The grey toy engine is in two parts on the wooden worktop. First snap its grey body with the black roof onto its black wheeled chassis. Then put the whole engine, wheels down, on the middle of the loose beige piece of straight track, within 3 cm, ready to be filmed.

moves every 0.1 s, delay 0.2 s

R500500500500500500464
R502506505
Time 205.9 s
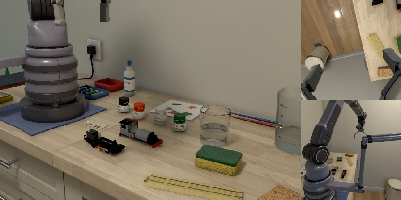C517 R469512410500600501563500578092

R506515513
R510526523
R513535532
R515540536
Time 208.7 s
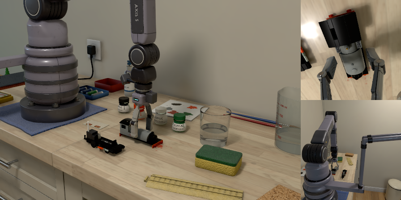C517 R495586464497600502563500578050

hold
R500500500500500500460
R500499500500500500460
R500499500500500500460
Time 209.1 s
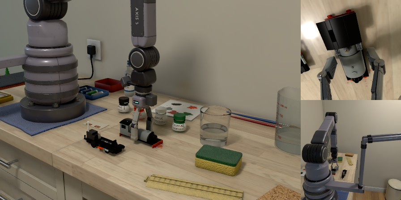C517 R495587464497600502563500578050

R500500500500500500460
R500500500500500500463
hold
hold
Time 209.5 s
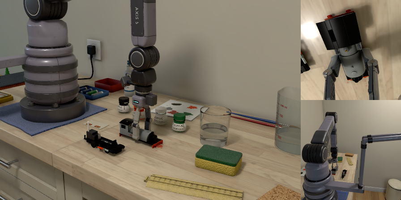C517 R495587464497600502563500578036

hold
R500494500
R500487500
R499475499
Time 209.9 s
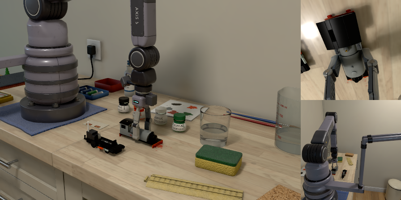C517 R495586464497600502563500578035

R496466498500500499500
R486465493499500498500
R474471488
R464483483499500499500
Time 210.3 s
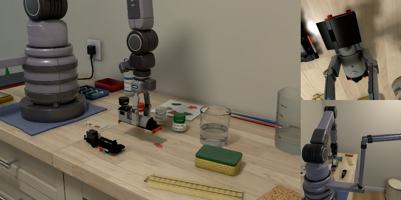C517 R493575463499600501562500578035

R459494480
R458499479
R459500481
R467500485
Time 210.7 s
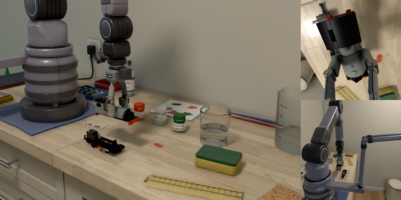C517 R477568455500600500562500578035

R476501488
R483501492
R489500495
R495500498
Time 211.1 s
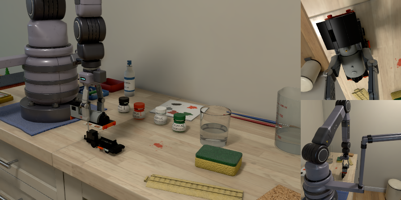C517 R464568449500600500562500578035

hold
R500500500
hold
hold
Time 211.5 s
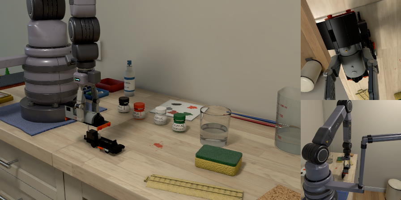C517 R462568448500600500562500578035

R507502502
R514505505
R517509506
R517512506
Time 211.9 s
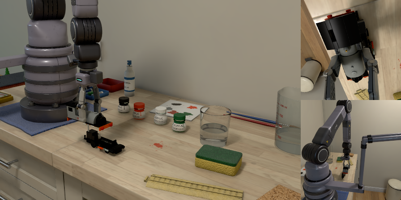C517 R464569449500600500563500578035

R512514503
R506515501
R502513500
R501509500
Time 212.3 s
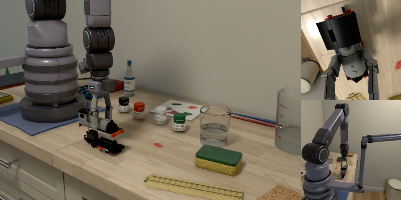C517 R470575451500600500563500578035

R501505500
hold
hold
hold
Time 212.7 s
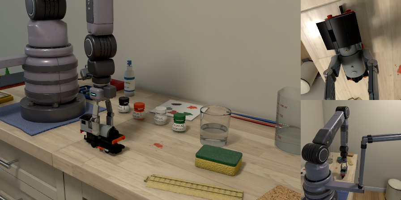C517 R471578451500600500563500578035

hold
R500501500
R500502501
R501504501
R501505501
R501504499
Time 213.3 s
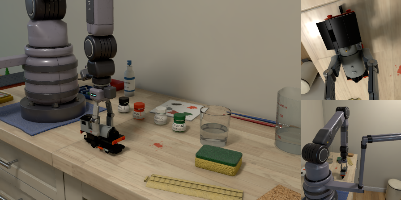C517 R471579451500600500562500578035

R503501497
R503501497
R502503499
R500505500
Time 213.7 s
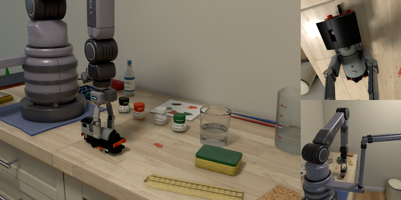C517 R471580450500600500562500578035

R500506500
R500505500
hold
hold
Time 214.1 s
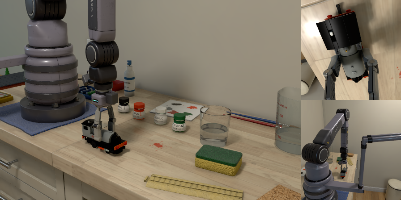C517 R472582450500600500562500578035

hold
R500503500
R500506500
R500507500
R500509500
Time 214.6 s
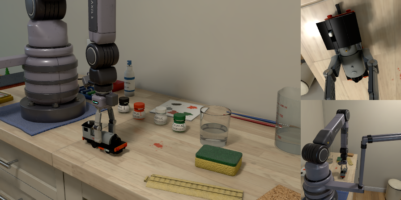C517 R472583450500600500562500578035

hold
hold
hold
R499503501
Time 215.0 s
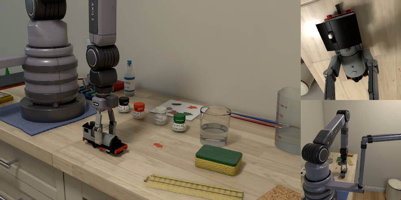C517 R472584450500600500563500578035

R499496500
R502485497
R507476492500499500500
R518480481500497500500
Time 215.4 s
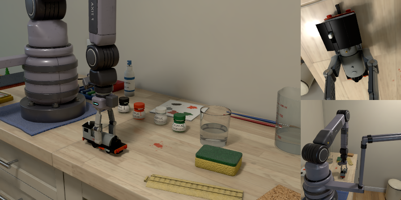C517 R472583450500600500563500578035

R528488470500495500500
R532495464500493500500
R533498463500492500500
R533500463500491500500
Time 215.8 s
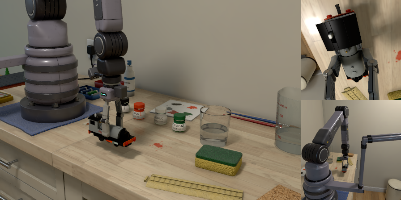C517 R479576442500600500559500581035

R534500463499490500500
R534500464499491499500
R533499464500491499500
R533499463500492500500
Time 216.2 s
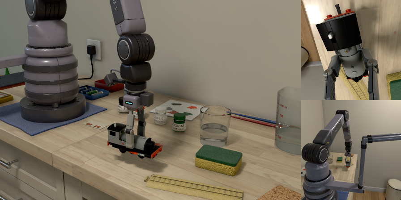C517 R494575426499600500548500588035

R532499464499493500500
R527499470499494500500
R520500477
R513500485500498499500
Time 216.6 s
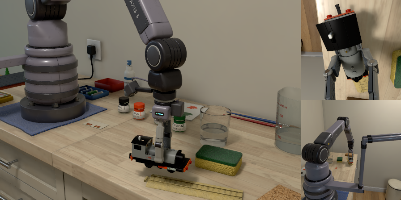C517 R508575410500600500537500593035

R508499491
R504499495
hold
hold
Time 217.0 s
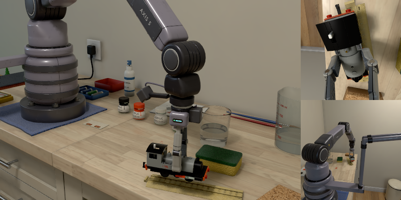C517 R514575403500600500533500594035

R500500500
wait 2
R507500502
R514501504
R517504505
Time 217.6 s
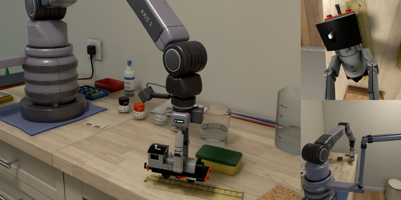C517 R515575402500600500533500594035

R517507505
R513508504
R507508503
R503508501
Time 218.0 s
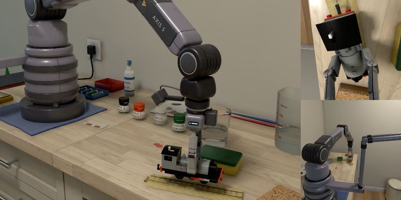C517 R522578404500600500533500594035

R500510500
R500508500
R500505500
hold
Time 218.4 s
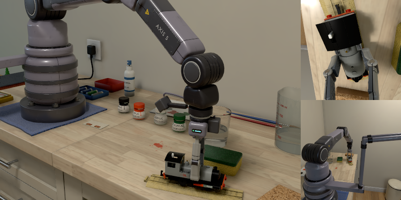C517 R523582405500600500533500594035

hold
hold
R500501499
R500502499
R500500500
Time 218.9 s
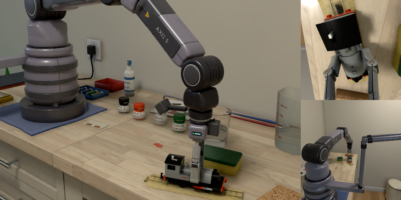C517 R523582405500600500533500594035

hold
hold
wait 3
R500500500500500500515
hold
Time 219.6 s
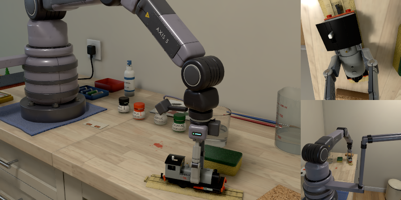C517 R523582405500600500533500594035

hold
hold
hold
hold
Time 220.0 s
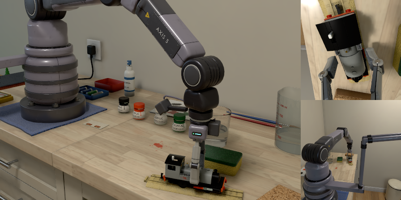C517 R523582405500600500533500594050

R500500500500500500520
R500495500
R499488500
R499476501
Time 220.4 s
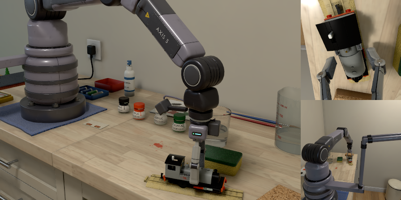C517 R523582405500600500533500594054

R498464502
R494458507
R490459511
R489468512
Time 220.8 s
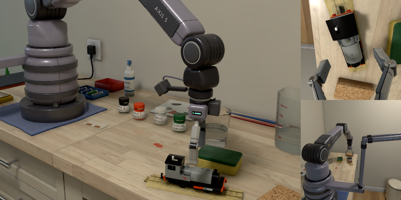C517 R523570405500600500533500594071

R491479510
R495490506
R498497502
hold
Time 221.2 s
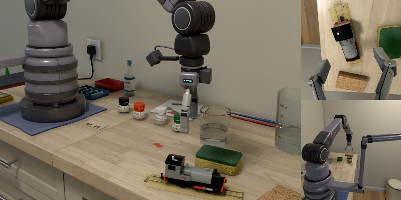C517 R518558410501600500533500594070

hold
hold
hold
hold
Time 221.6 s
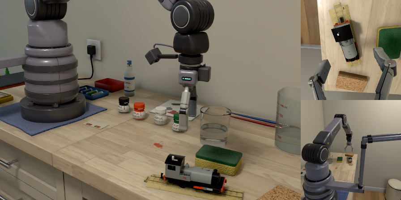C517 R518558410500600500533500594071

hold
hold
hold
hold
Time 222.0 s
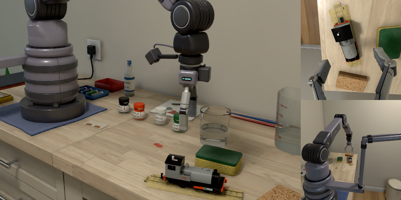C517 R518558410500600500533500594071

done
